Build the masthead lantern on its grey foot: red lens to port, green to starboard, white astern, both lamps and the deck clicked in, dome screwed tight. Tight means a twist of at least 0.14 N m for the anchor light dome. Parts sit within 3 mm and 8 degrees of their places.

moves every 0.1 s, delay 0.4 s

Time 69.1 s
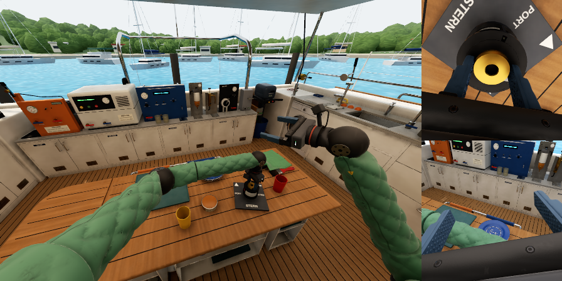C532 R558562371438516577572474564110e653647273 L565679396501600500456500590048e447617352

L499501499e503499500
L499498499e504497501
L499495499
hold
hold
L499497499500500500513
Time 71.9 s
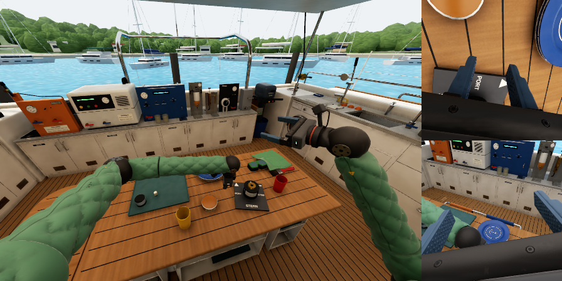C532 R559562370438516577572474564110e653647271 L518673394490596527507474596042e405604352

L431502496507518514500e455478481
L432502496507518515500e456478479
L431501497507518516500e457478477
L432501497506517516500e459480475
L429501497506516517500e460480473
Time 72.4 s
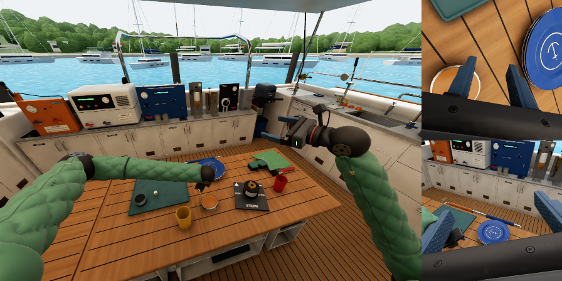C532 R559562370438516577572474564110e653647272 L483674393482587545546467582042e377592344

L430501497506516518500e461481471
L431501496506515519500e465483471
L433500496506514518500e469485471
L437502496505513518500e472488472
L449506497504510515500e478499475
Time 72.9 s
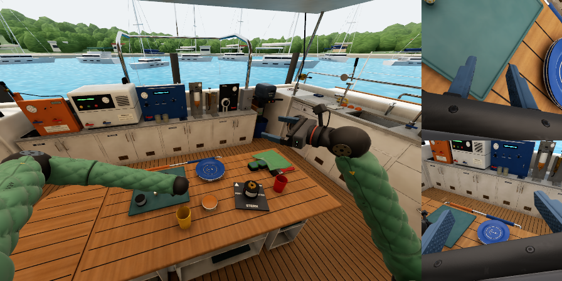C532 R559562370438516577572474564110e654647271 L448675392476575562577476559042e354580332

L464511498503507511500e484512478
L480514498502504506500e493517487
L491514499
L499508500
hold
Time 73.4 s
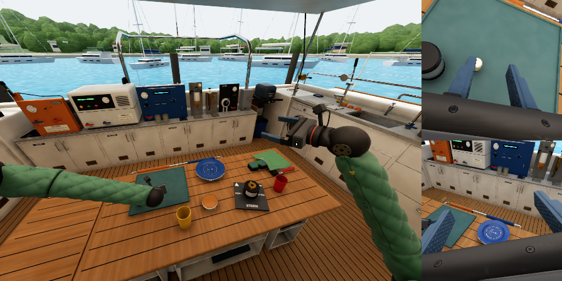C532 R559562371438516577572474564110e654647272 L418678392471561574592497539042e337573316

hold
L500498498
hold
hold
L501499499
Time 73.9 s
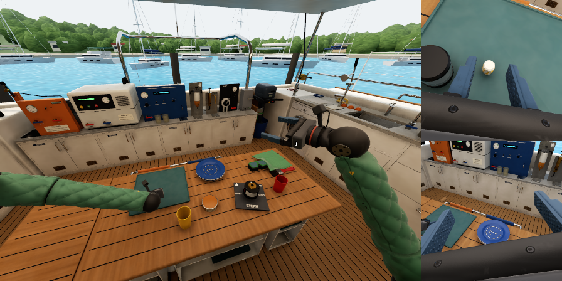C532 R559562371438516577572474564110e654648271 L415683392471559575593500537042e334579312

hold
hold
hold
L500502501
L499506503
L497513507
